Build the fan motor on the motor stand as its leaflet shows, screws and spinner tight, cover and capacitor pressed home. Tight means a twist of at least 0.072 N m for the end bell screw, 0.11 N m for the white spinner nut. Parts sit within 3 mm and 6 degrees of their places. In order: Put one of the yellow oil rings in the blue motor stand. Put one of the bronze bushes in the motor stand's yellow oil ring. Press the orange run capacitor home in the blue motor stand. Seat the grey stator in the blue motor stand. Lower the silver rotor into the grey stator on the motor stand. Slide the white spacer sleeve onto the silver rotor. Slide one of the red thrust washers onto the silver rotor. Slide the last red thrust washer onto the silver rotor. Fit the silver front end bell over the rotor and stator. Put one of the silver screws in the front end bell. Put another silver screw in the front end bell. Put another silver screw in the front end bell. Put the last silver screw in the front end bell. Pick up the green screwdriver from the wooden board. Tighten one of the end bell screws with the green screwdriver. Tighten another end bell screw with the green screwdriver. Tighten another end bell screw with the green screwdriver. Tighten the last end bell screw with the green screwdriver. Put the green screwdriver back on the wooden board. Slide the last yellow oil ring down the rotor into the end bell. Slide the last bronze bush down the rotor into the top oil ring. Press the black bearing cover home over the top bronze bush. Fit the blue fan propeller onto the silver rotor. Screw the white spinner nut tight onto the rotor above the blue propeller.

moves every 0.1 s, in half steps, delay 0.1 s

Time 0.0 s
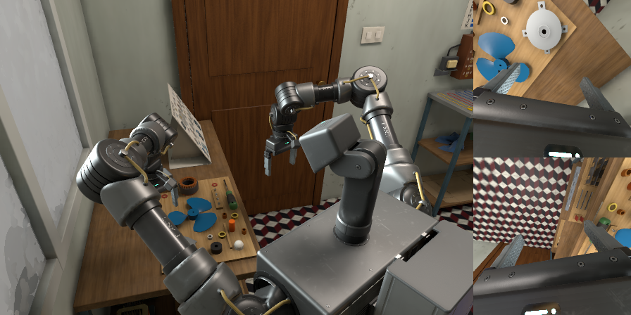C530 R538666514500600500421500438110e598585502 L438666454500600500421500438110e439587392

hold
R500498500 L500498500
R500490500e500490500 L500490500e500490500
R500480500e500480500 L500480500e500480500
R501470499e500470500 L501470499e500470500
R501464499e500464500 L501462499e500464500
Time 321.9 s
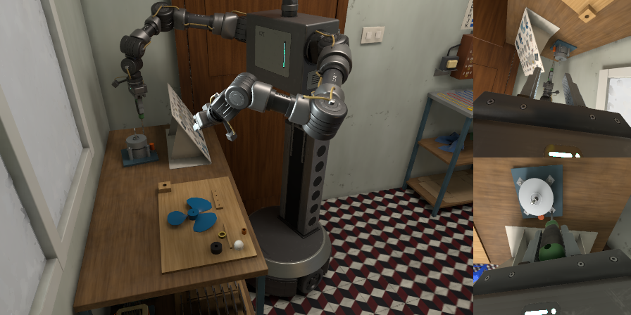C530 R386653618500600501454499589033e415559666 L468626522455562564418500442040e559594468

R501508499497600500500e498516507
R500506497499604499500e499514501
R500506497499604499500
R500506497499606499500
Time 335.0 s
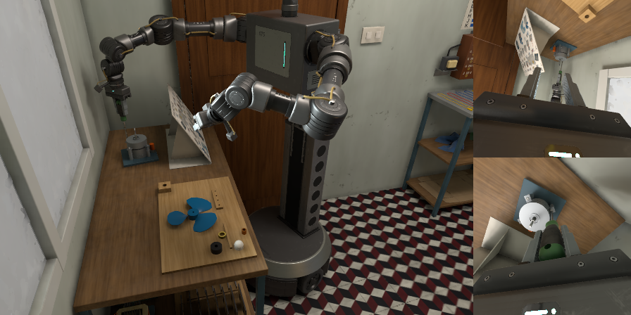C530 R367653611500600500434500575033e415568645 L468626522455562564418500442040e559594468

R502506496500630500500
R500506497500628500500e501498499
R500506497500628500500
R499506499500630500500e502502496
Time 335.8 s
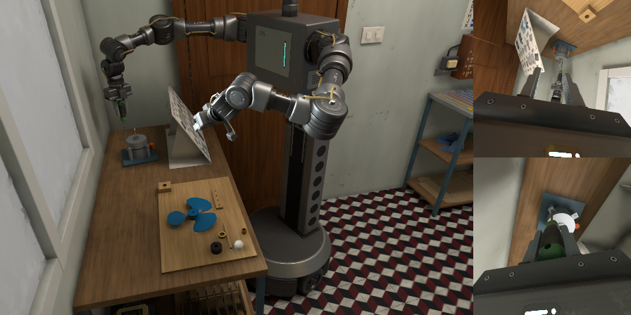C530 R367653610500600500587500549033e416568644 L468626522455562564418500442040e559594468

R497506500499630499500
R496506501499630499500e503506494
R497506500500628500500e500502497
R499506501500628500500e500498503
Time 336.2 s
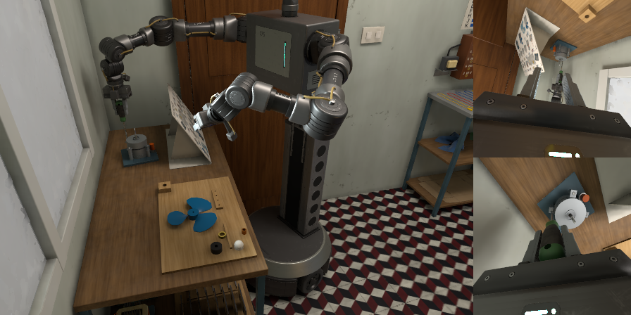C530 R366653611500600500593500462033e416569643 L468626522455562564418500442040e559594468

R499506501500630500500e500502503
R497506503500630500500e501504499
R497506503500630500500e499506499
R500506503500620500500
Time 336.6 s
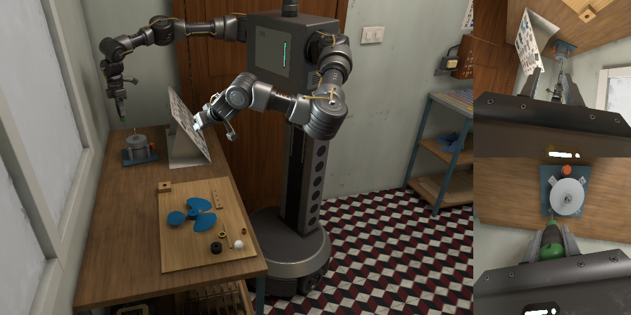C530 R366653611500600500539500408033e416569643 L468626522455562564418500442040e559594468

R500506503500580500500
R499506501499534499500
hold
hold
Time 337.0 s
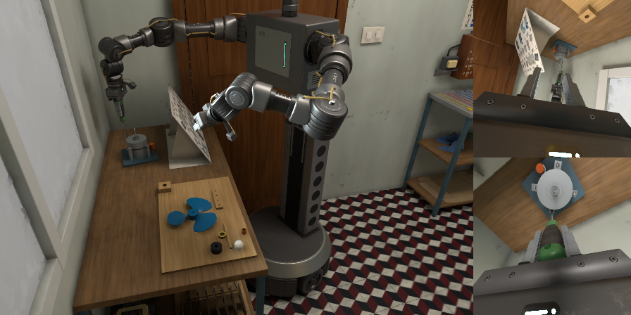C530 R366653611500600500494500400033e416570643 L468626522455562564418500442040e559594468

hold
R500494500500452500500
R500484497500402500500
R500486497500376500500e500462506
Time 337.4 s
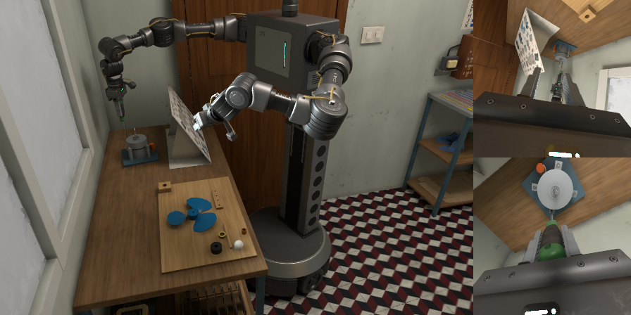C530 R366652611500600500515500401033e416568643 L468626522455562564418500442040e559594468

R503496497500374500500
R506502500500372500500
R504500499500372500500e500490503
R500500500500372500500
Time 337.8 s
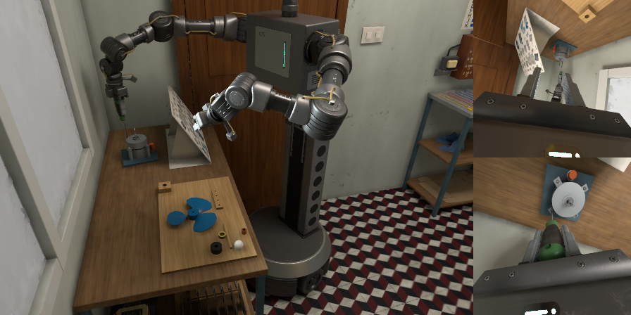C530 R366651610500600500586500449033e416563644 L468626522455562564418500442040e559594468

R500502500500374500500e499500501
R503500500500372500500e498502504
R504498502500372500500
R504498502500372500500e498498507
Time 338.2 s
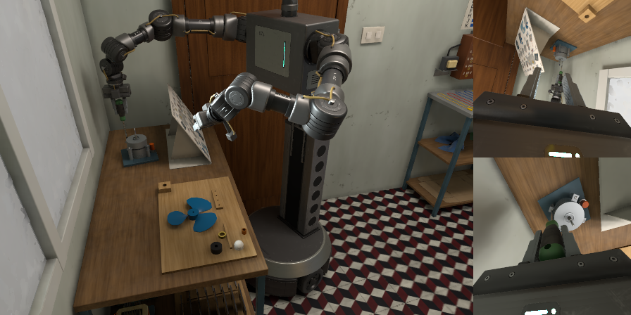C530 R367652611500600500589500545033e416563644 L468626522455562564418500442040e559594468

R501498501499372501500e500500506
R501500501500372500500e498502504
R500500503500372500500e498500504
R500498503500372500500
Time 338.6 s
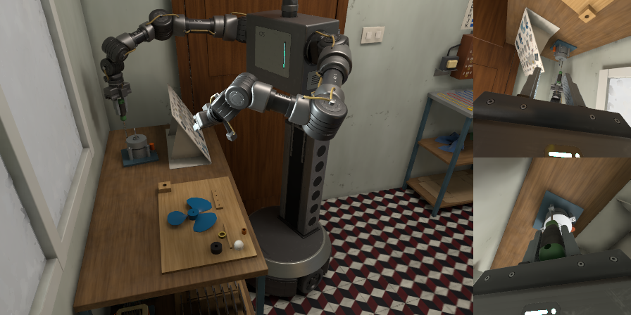C530 R367652611500600500531500595033e416563645 L468626522455562564418500442040e559594468

R501500504500372500500e498498507
R501498501500372500500e498502504
R500500503500372500500e498504504
R497498503500372500500e500500500
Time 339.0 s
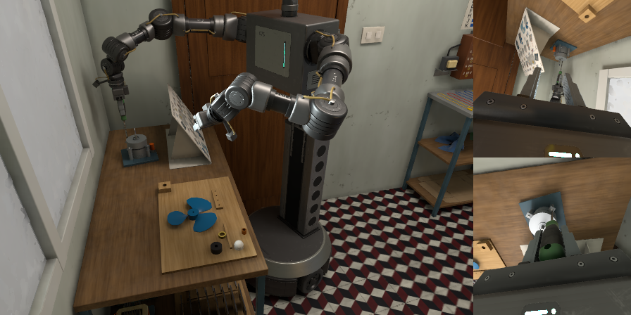C530 R367652611500600500446500584033e416563646 L468626522455562564418500442040e559594468

R499500501500372500500e500500500
R497498500500372500500e500502497
R497500500500374500500e500502497
R497504500500372500500
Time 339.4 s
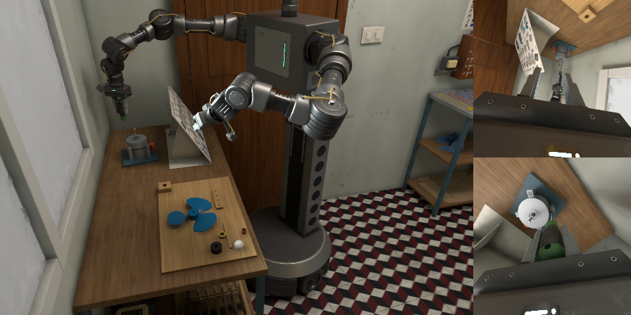C530 R366652611500600500400500499033e416563645 L468626522455562564418500442040e559594468

R500508500500388500500e502498496
R500508500500470500500
R501508501500564500500
R501508501500616500500
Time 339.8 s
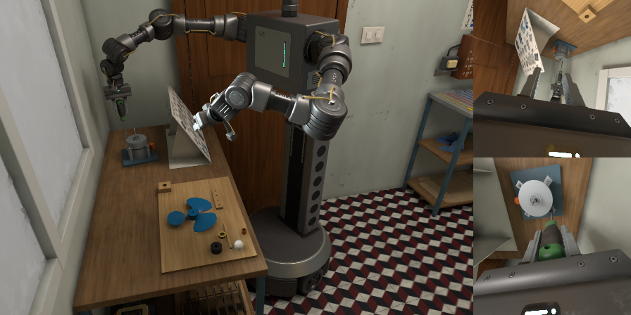C530 R366653611500600500407500464033e416564644 L468626522455562564418500442040e559594468

R501508501500630500500
R501506501499630499500
R503506500500630500500e497510506
R503506500499630501500
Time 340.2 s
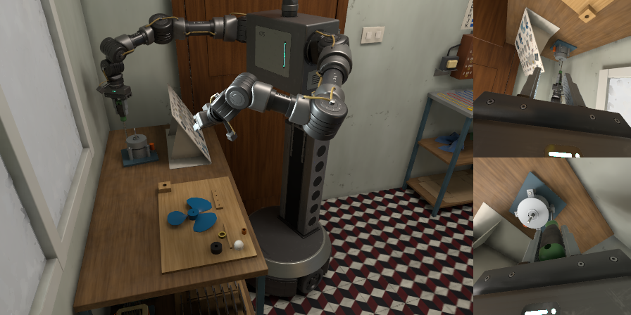C530 R367653611500600500419500558033e416568645 L468626522455562564418500442040e559594468

R503506497500630500500e497502503
R500506497499630499500
R500506497500630500500e500504497
R500506497500628500500e500500500
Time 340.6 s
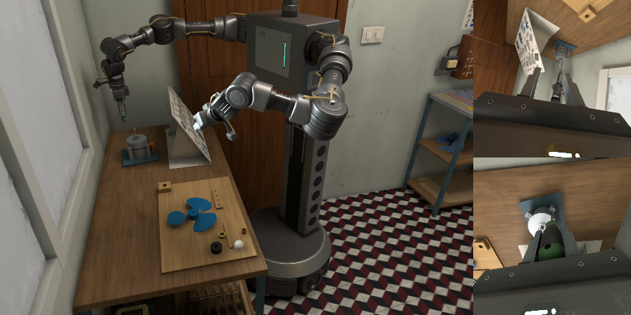C530 R367653611500600500484500599033e415569645 L468626522455562564418500442040e559594468

R500506497500628500500e499498499
R497506497500630500500e502502493
R497506497500628500500
R496506498500628500500e500506494
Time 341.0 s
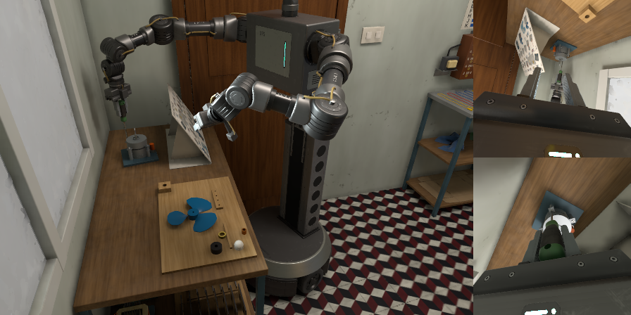C530 R367653611500600500567500574033e416569644 L468626522455562564418500442040e559594468

R497506500500630500500e500502497
R497506500500630500500e499498499
R497506500500630500500
R497506500500628500500e500504497
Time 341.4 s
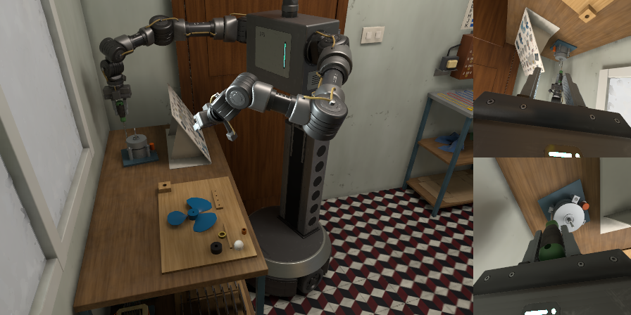C530 R367653610500600500599500483033e416569643 L468626522455562564418500442040e559594468

R497506503500628500500e496500501
R497506503500630500500
R497506503500630500500e497504503
R500506503500628500500e500500506 Le500500500
